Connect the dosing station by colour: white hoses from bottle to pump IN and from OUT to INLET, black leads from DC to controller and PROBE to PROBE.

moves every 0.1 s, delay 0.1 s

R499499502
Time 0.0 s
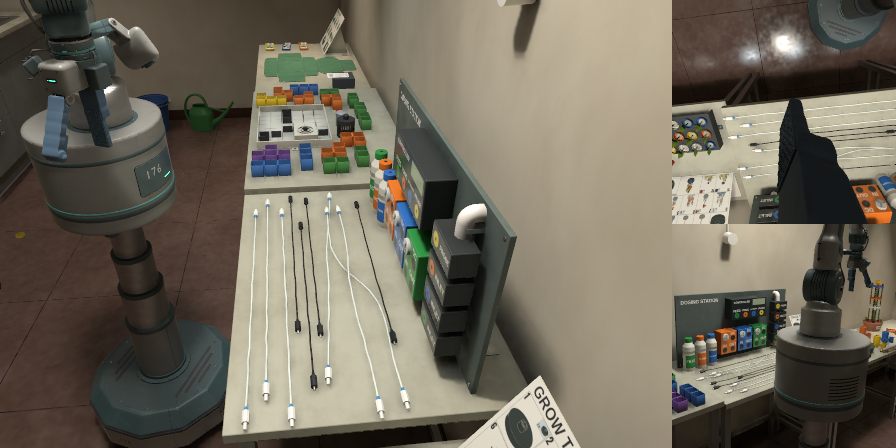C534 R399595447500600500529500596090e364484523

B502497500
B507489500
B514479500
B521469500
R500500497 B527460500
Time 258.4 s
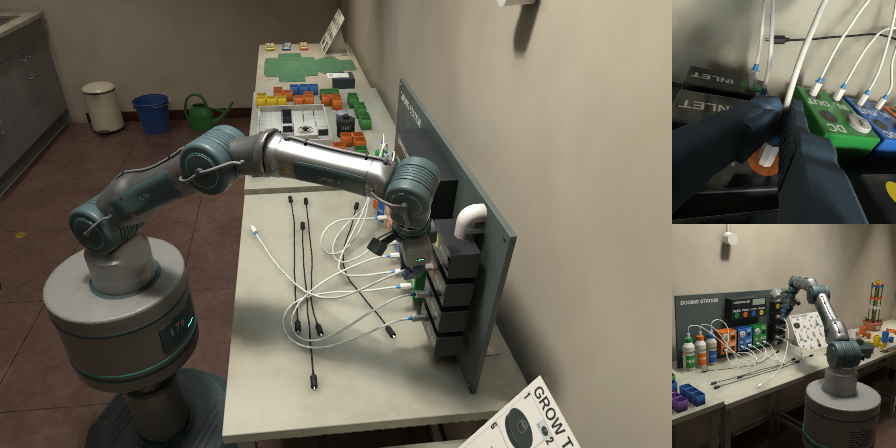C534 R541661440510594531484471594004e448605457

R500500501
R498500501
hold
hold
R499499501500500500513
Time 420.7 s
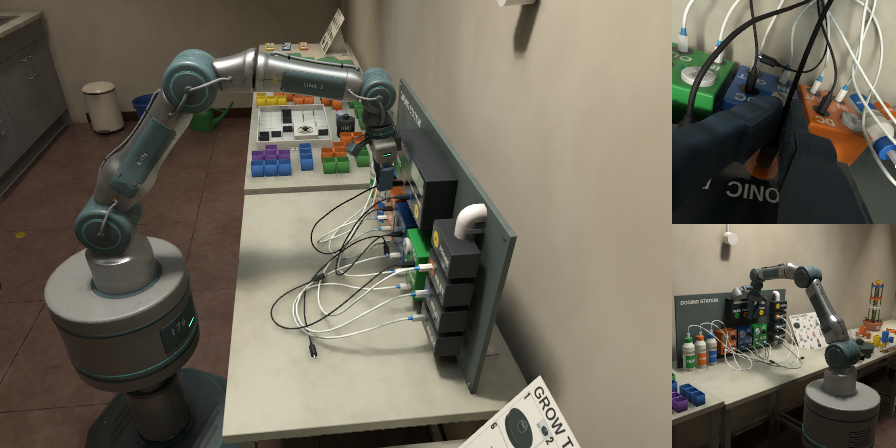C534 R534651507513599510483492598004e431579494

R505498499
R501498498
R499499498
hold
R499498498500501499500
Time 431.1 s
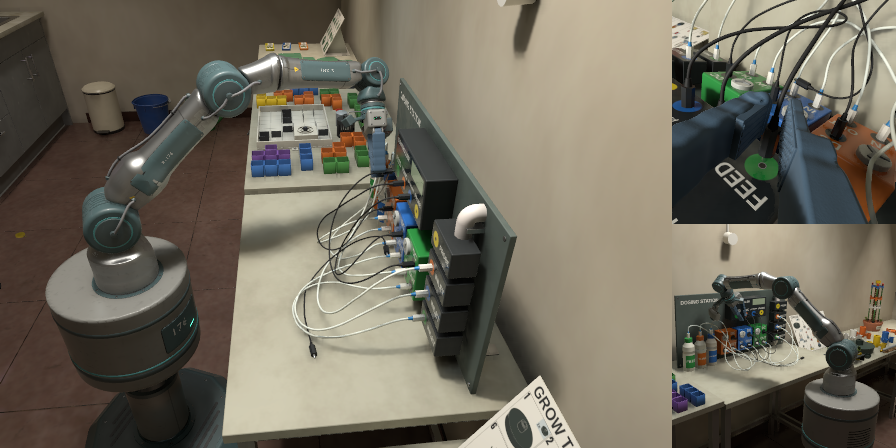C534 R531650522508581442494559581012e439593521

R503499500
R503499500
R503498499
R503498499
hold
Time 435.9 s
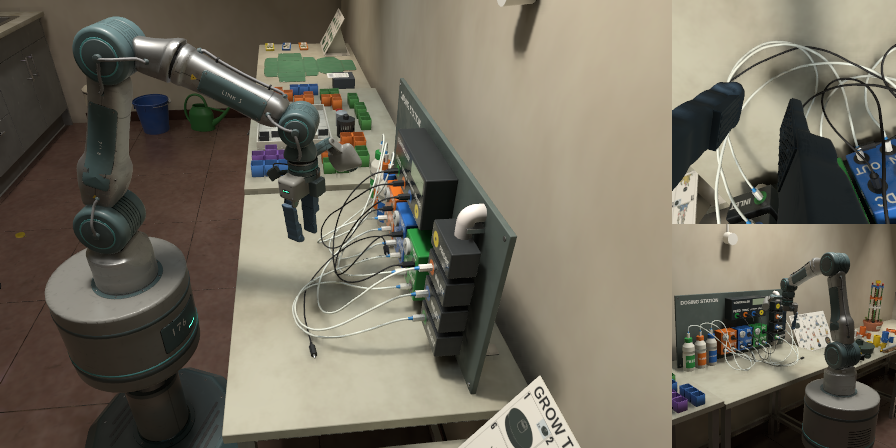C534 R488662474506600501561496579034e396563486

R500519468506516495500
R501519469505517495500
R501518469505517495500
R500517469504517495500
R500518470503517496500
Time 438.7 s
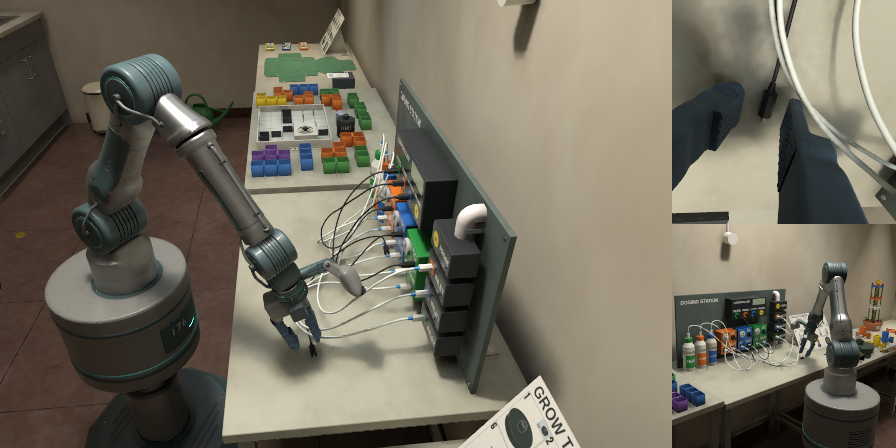C534 R492705436529595507593470522034e416574464

R502514490500501500500
R502512494
R502510498
R502508500
R502507502
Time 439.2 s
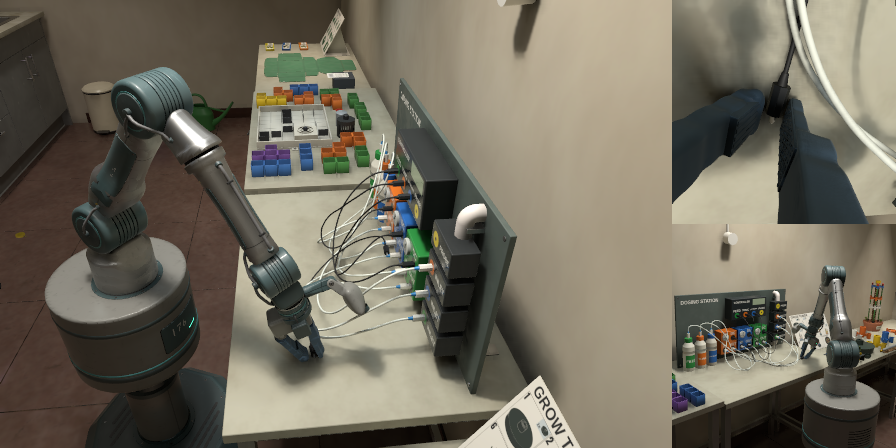C534 R494713432529595507593470521018e421578460

R500504507
R497501511
R496501515
R497501517
R496501516
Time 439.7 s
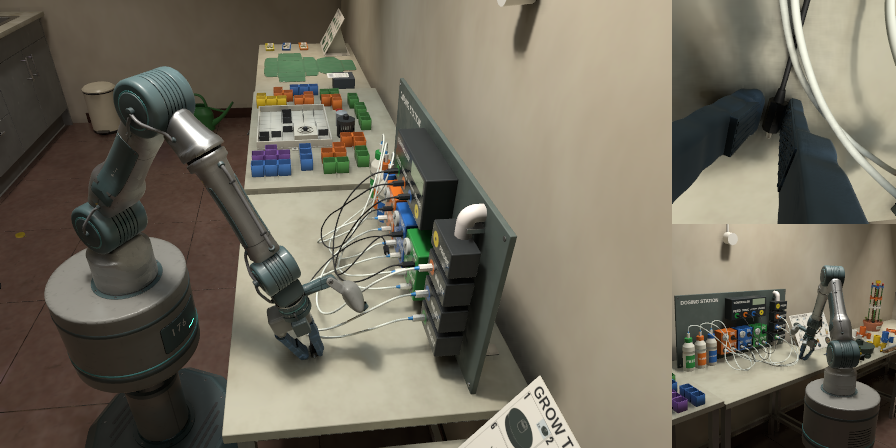C534 R493714436529595507593470522018e422578461

R496501515
R497501511
hold
hold
hold
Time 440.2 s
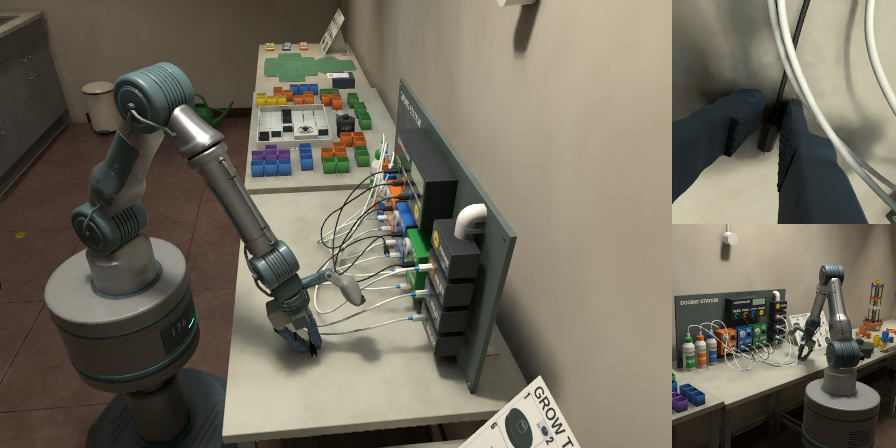C534 R492714440529595506593470522018e421577463

R500503504
R500504505500500500482
hold
R500504506501500499500
hold
R500501502
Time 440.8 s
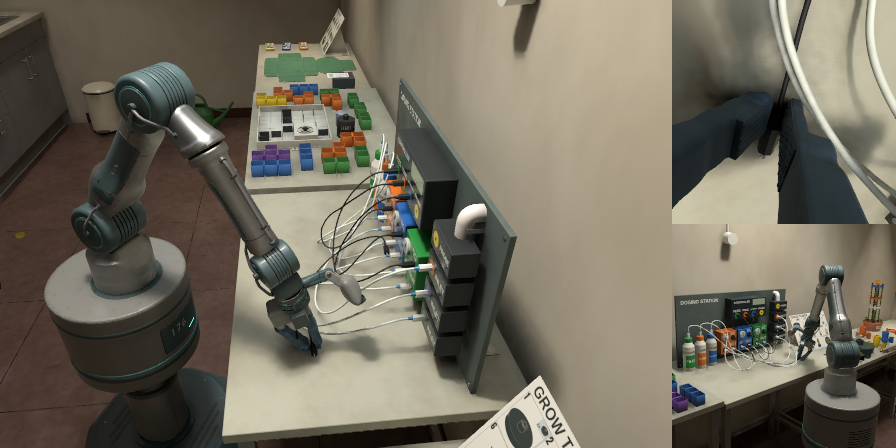C534 R492714441529595507593470522012e422577463

R500493502
R500484502
R499478501
R498480501
R499487501
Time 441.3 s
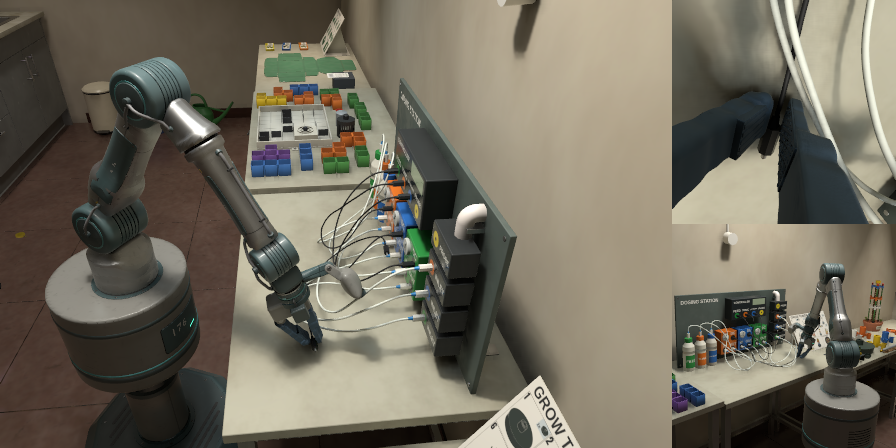C534 R493709441530595507593470522011e418575465

R500495500
hold
hold
hold
hold
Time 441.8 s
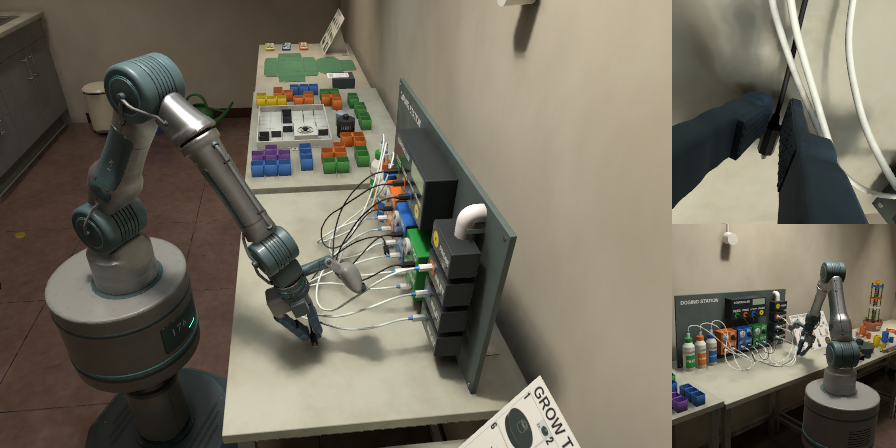C534 R493706441529595507593470522011e417573466

hold
hold
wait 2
R488497500499496502500
R475495498498493504500
R463493497498490505500
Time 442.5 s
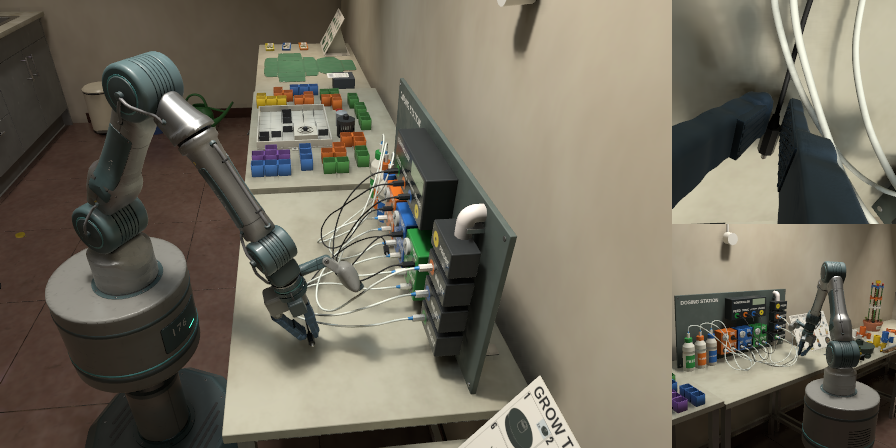C534 R489706441527596507592472526011e416573466

R456491498497487506500
R451488504497484508500
R451485511497483508500
R457481520497483506500
R465477529498482504500
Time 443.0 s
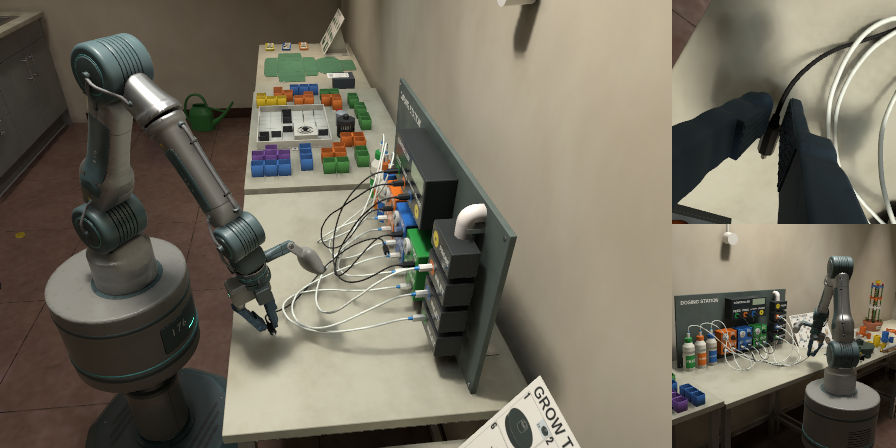C534 R466700444515599508584483551011e402566471

R474476537499482503500
R481476542500482502500
R487475545500481502500
R490474546500481501500
R491474546500481501500
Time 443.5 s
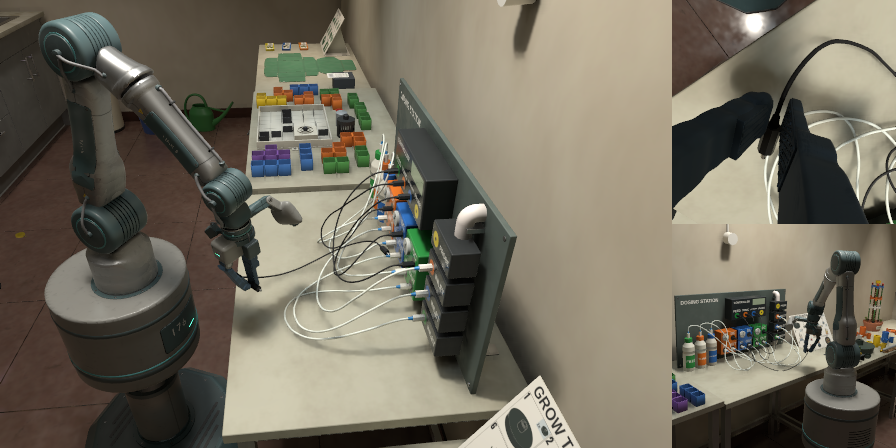C534 R455687465508599508563489577011e384560484

R490473545500481501500
R491472545500482501500
R491472546500483501500
R492471546500486500500
R493470545500490498500
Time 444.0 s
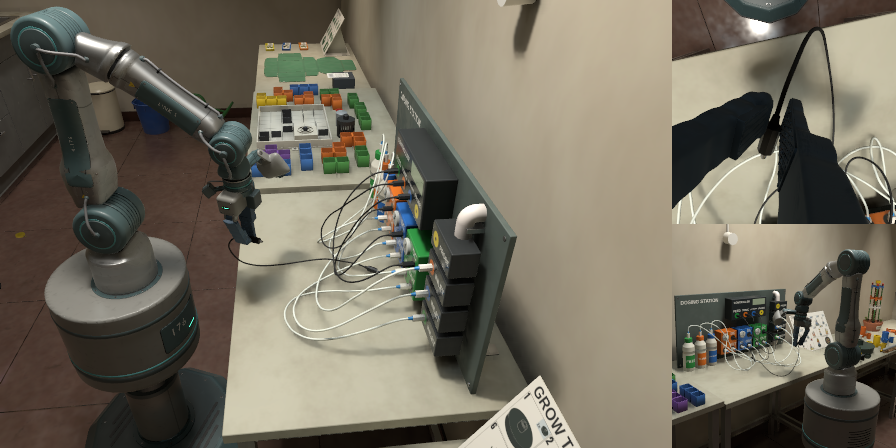C534 R451672490504600507534492594011e369559490

R493469545501493498500
R493469545502494498500
R494468545502494497500
R494467544501494497500
R494466544501494497500
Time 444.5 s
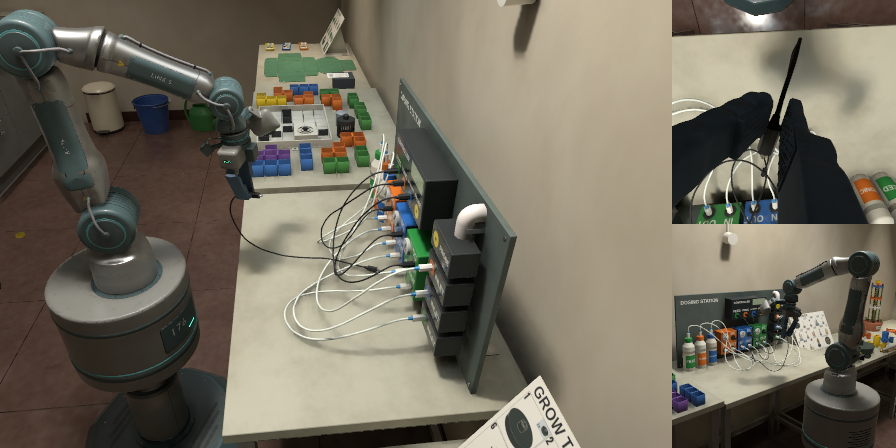C534 R449656514508599507521491597011e358560487

R495465543501494497500
R495464542501494497500
R495464542501494498500
R495463541501494498500
R496462540501494497500
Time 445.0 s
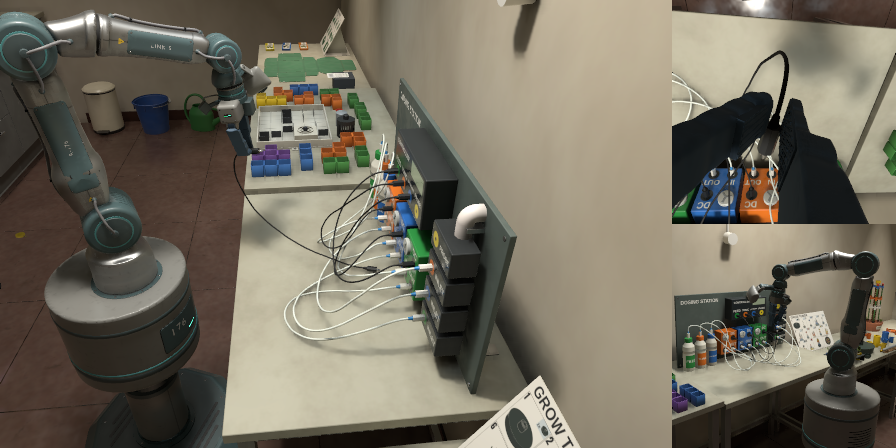C534 R447637536513599508509491599011e358560483

R496461539501494497500
R496461538501494497500
R496460537501494497500
R496459536501494497500
R497459535501494497500
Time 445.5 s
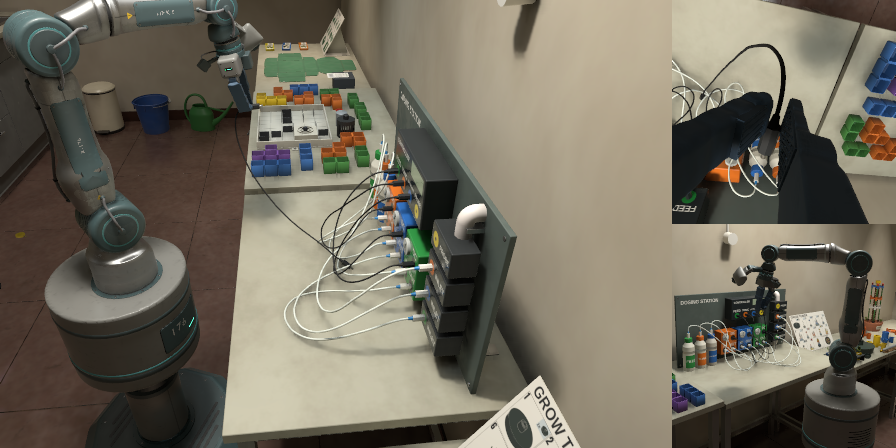C534 R446616557518598510497491600011e365559485

R497459534501494497500
R497459534501494497500
R497459534500494497500
R498461531500494498500
R498464528501495498500
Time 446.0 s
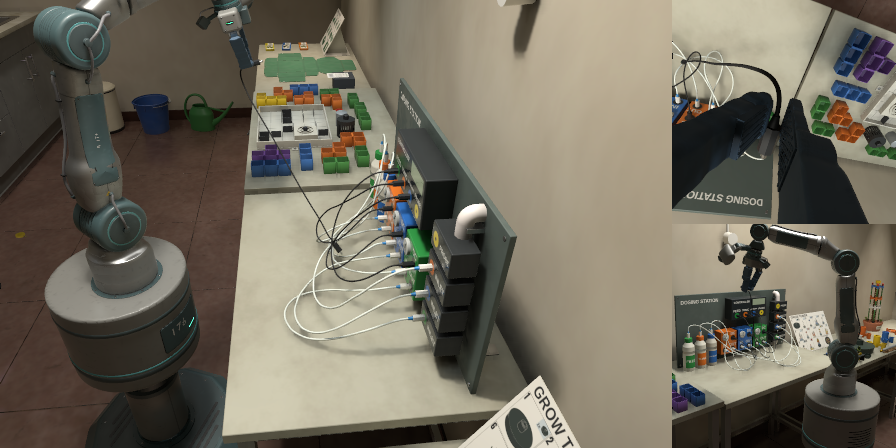C534 R446594576522597512486491599011e375559496

R498471522501496498500
R497479515500497498500
R498489508
hold
hold
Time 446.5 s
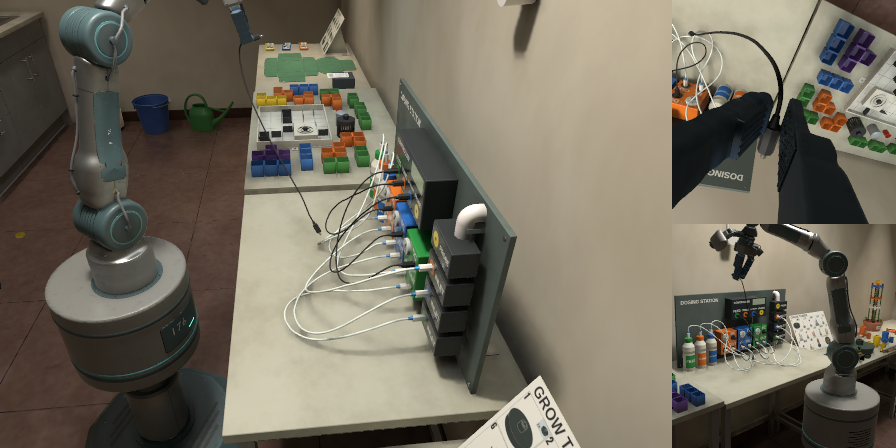C534 R446583585524596513480492598011e381561506

hold
hold
hold
hold
R498499498
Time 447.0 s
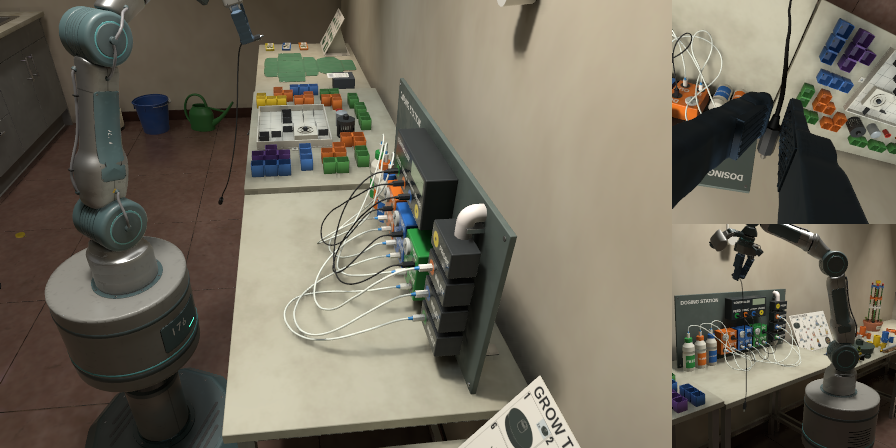C534 R446584585524596513480492598011e381561506

hold
hold
hold
hold
hold
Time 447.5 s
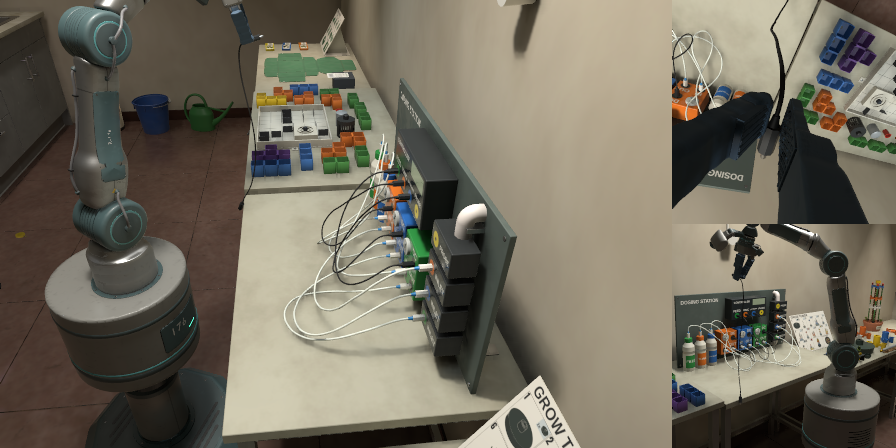C534 R446584585524596513480492598011e381561506

hold
hold
hold
hold
hold
